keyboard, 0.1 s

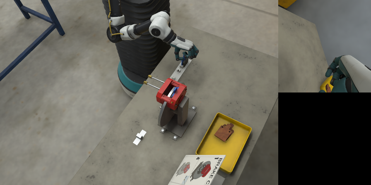R 109 1007 778, 12 90 -41, 99 -14 -1, 18, tips 17 24 107, 17 70 108, 6 43 74, -10 40 66, -21 39 60. Base. Camera 1950, -11 85 52, 99 13 0

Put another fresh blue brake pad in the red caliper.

> d1 f6 w9 k1 q4
